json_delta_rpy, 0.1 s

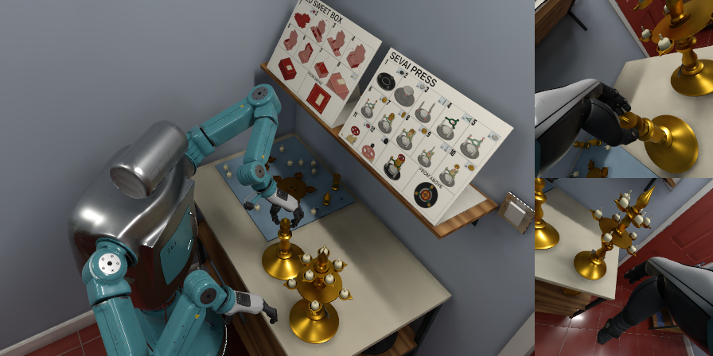R 462 -195 247, 0 0 -100, 90 43 0, 96, tips 15 -12 123, 21 106 124, 4 106 125. L 449 169 223, 1 0 -100, -97 -23 0, 34, tips 15 -22 124, 24 -72 126, 6 -72 125. Base. Camera 697 -719 1347, -23 67 -71, 95 32 -1

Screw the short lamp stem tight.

{"left": {"position": {"x": 0.3, "y": 0.3, "z": 0.2}}}
